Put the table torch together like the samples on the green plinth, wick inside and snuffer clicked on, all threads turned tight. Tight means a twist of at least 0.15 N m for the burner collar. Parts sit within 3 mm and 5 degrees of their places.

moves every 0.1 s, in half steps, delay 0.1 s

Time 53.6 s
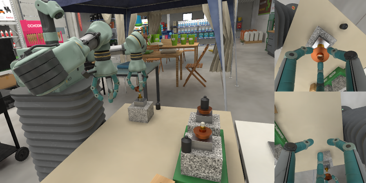C519 R467561417500600500459500591044t500470646i526515646m474515646e442519354 L497573478500600500573500568045t500530646i526484646m473485646e497528547

hold
hold
L500504502
L500510502
L500516502
L499518504
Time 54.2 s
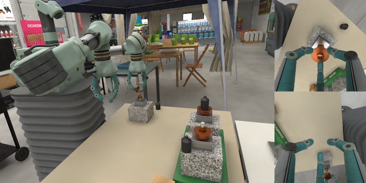C519 R467561417500600500459500591044t500470646i526515646m474515646e442519354 L497575478500600500573500569045t500530646i526484646m473485646e497529547

L499518504
L500518502
L498518501
L498518501
L498518501
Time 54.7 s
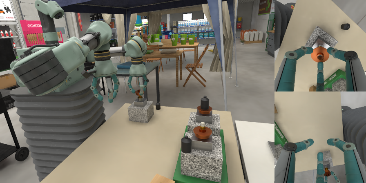C519 R467561417500600500459500591044t500470646i526515646m474515646e442519354 L497579478500600500573500569045t500530646i526484646m473485646e497532547

L500516502
L500514500
L500512500
L498510500
L498508501500508498500
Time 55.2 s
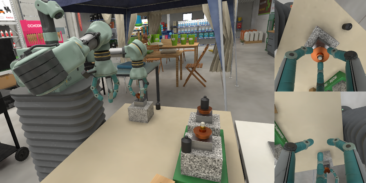C519 R467561417500600500459500591044t500470646i526515646m474515646e442519354 L497583478500600500573500569045t500530646i526484646m473485646e497535547

L498504501500544498500
L498502501500586500500
L498502501500616500500
L498502501500628500500
L498502501500632500500i485510494m516507494
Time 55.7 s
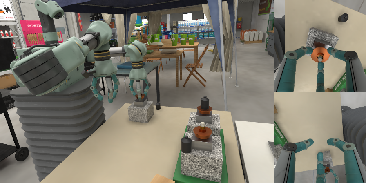C519 R467561417500600500459500591044t500470646i526515646m474515646e442519354 L497584478501600500596499527045t500530646i526484646m473486646e497530548

L500500502500634500500
L500502502500634500500
L498502501500634500500
L498502501502634500500e499478496
L500502502502634500500
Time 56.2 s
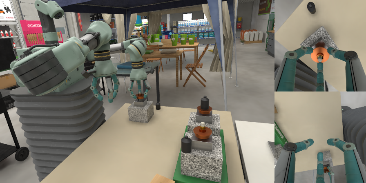C519 R466561417500600500459500591044t500470646i526515646m474515646e442519354 L497584478501600500576499435045t500530646i527485646m474485646e497522548

L500502502502634500500
L500502502500634500500
L498500501500634500500
L498502501500634502500
L500502502500634500500t500488496i485509494m515509494
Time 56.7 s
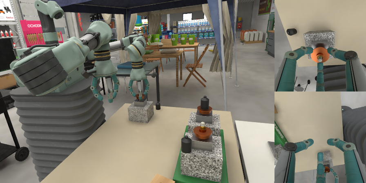C519 R466561417500600500459500591044t500470646i526515646m474515646e442519354 L497584478501600500489500401045t500530646i527485646m474485646e496516548

L500502502500634500500
L498502501500634500500
L498502501502634500500
L500502502502634500500
L498502501500634500500
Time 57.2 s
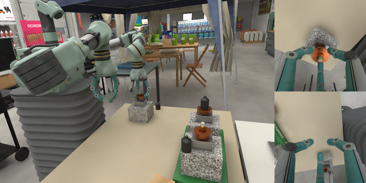C519 R467561417500600500459500591044t500470646i526515646m474515646e442519354 L497584478501600500411501454045t500530646i526485646m473486646e495511546

L500502502500634500500
L498502501500634500500t500490497i489507496m512506496
L500502502500634500500t500497499i496502499m504502499
L498502501500626500500t500501500i501500500m499500500
L500502502500590500500t500502500i502499500m499499500
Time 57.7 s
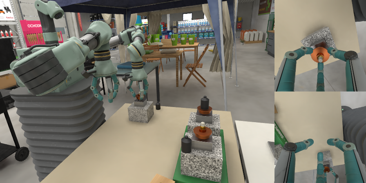C519 R467561417500600500459500591044t500470646i526515646m474515646e442519354 L497584478500600500412500548046t500531646i526484646m472485646e494506546

L498500501500548500500t500503500i503499500m498498500
Lt500504500i504498500m497498500
Lt500505500i504498500m496497500
Li504498500
Lm498498500
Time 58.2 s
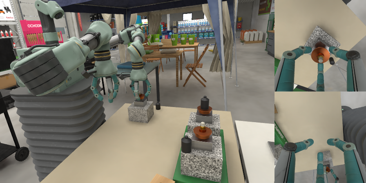C519 R467561417500600500459500591044t500470646i526515646m474515646e442519354 L497585478500600500430500572057t500537646i531482646m468483646e494505545

hold
hold
L499498504
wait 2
L497498503500456500500
L498498501500410500500
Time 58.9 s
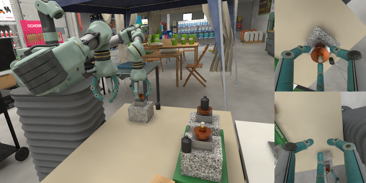C519 R467561417500600500459500591044t500470646i526515646m474515646e442519354 L497585478500600500430500571060t500538646i533481646m467481646e494506546

L498498501500374500500
L500496502500364500500
L500496502500362500500
L497498503500362500500e506532508
L497498503500362500500
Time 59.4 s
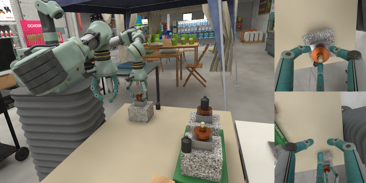C519 R467561417500600500459500591044t500470646i526515646m474515646e442519354 L497585478500600500401500488060t500538646i533481646m467481646e495510547

L497498503500362498500
L498496501500362498500
L498496501500360498500
L498498501498360500500
L498498501498362500500
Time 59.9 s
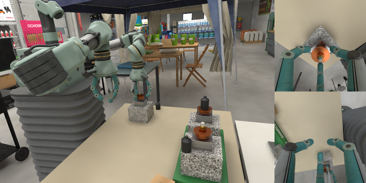C519 R467561417500600500459500591044t500470646i526515646m474515646e442519354 L497584478500600500458500409060t500538646i533481646m467481646e496515548

L498498501500362500500
L500496502500362500500
L498496501500360500500
L498498501500362498500
L497498503500362500500
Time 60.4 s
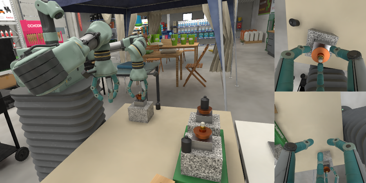C519 R467561417500600500459500591044t500470646i526515646m474515646e442519354 L497584478500600500556500417060t500538646i533481646m467481646e496522548

L498498501500362500500e503540497
L500496502500360500500
L498498501500360500500
L498496501500362500500
L498498501500362500500
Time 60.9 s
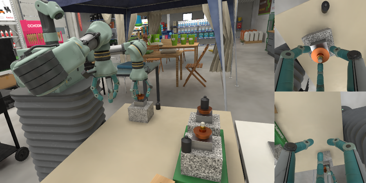C519 R467561417500600500459500591044t500470646i526515646m474515646e442519354 L497584478500600500600500505060t500538646i533481646m467481646e497529549

L498498501500362500500
L498498501500362500500
L498498501500362500500e498548489
L498496501500362500500t500497500i497502500m503501500
L498496501500362500500t500493501i494503501m506503501
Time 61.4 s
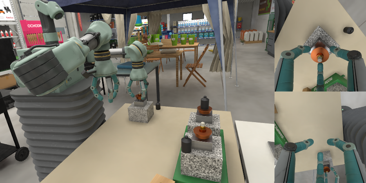C519 R467561417500600500459500591044t500470646i526515646m474515646e442519354 L497584478500600500548500588060t500538646i533481646m467481646e497538547

L497498503502368500500t500497500i496502500m505502500
L498498501502406500500t500498500i499501500m502501500
Lt500495500i496503500
Lt500495500i496502500
Li496502500
